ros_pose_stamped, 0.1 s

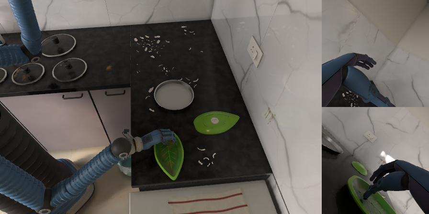R 600 -675 949, 57 -34 -75, 63 -40 67, 33, tips 15 17 145, 23 66 142, 6 65 142, -10 67 137. L 727 -68 1508, 61 -77 -15, -79 -60 -14, 116, tips 15 27 139, 23 -111 142, 6 -111 142, -11 -112 137. Camera 195 -1000 1895, 45 40 -80, 64 -77 -2
right_pose: {position: {x: 0.5999, y: -0.6751, z: 0.9491}, orientation: {x: 0.816, y: 0.454, z: 0.177, w: 0.309}}
right_gripper: {position: 0.0334}
right_thumb: {thumb_x: 0.0148, thumb_y: 0.0170, thumb_z: 0.1446}
right_index: {index_x: 0.0227, index_y: 0.0656, index_z: 0.1418}
right_middle: {middle_x: 0.0059, middle_y: 0.0654, middle_z: 0.1420}
right_ring: {ring_x: -0.0104, ring_y: 0.0668, ring_z: 0.1374}
left_pose: {position: {x: 0.7273, y: -0.0681, z: 1.5084}, orientation: {x: 0.657, y: -0.376, z: 0.606, w: 0.242}}
left_gripper: {position: 0.1162}
left_thumb: {thumb_x: 0.0151, thumb_y: 0.0268, thumb_z: 0.1388}
left_index: {index_x: 0.0230, index_y: -0.1109, index_z: 0.1422}
left_middle: {middle_x: 0.0060, middle_y: -0.1108, middle_z: 0.1421}
left_ring: {ring_x: -0.0105, ring_y: -0.1115, ring_z: 0.1375}

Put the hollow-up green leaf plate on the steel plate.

right_pose: {position: {x: 0.5994, y: -0.6746, z: 0.9430}, orientation: {x: 0.817, y: 0.454, z: 0.177, w: 0.309}}
right_gripper: {position: 0.0337}
right_thumb: {thumb_x: 0.0152, thumb_y: 0.0169, thumb_z: 0.1445}
right_index: {index_x: 0.0229, index_y: 0.0650, index_z: 0.1423}
right_middle: {middle_x: 0.0059, middle_y: 0.0650, middle_z: 0.1421}
left_pose: {position: {x: 0.7274, y: -0.0679, z: 1.5084}, orientation: {x: 0.657, y: -0.376, z: 0.606, w: 0.242}}
